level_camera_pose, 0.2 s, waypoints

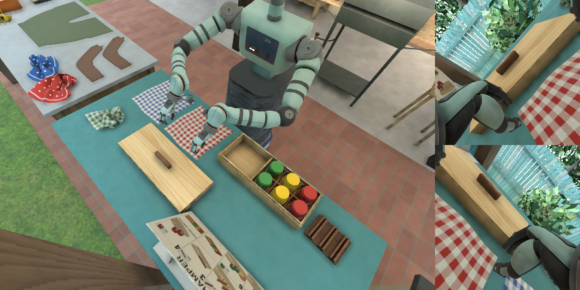R -193 805 675, -2 100 -2, -71 -2 -71, 29, tips 12 18 105, 18 60 106, 3 60 105. L -32 805 514, -2 100 -2, 70 3 71, 28, tips 12 -19 105, 18 -60 105, 4 -60 105. Base. Camera 1646, 6 83 55, 100 -7 0
R452701419498600498429498429029t500500500i500500500m500500500 L492701379498600498570503571028t500500500i500500500m500500500 B500500500

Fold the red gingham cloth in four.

R451706418498600498429497429029 L491706378498600498570503571029t500500499
